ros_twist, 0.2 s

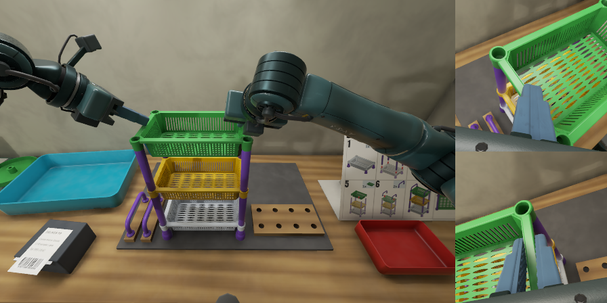R 520 -42 1141, 75 10 -65, -1 -99 -16, 12. L 499 189 1160, 53 -52 -67, -71 -71 -1, 0. Base. Head 0 36. Camera 115 0 1352, 81 0 -59, 0 -100 0

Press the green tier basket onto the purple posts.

right_twist: {linear: {x: -0.002, y: 0.000, z: -0.017}, angular: {x: -0.01, y: 0.03, z: 0.00}}
right_gripper: {position: 0.000}
left_twist: {linear: {x: 0.000, y: -0.001, z: -0.020}, angular: {x: 0.02, y: 0.01, z: 0.00}}
left_gripper: {position: 0.000}
cmd_vel: {linear: {x: 0.000, y: 0.000}, angular: {z: 0.00}}
head: {pan: 0.00, tilt: 0.00}
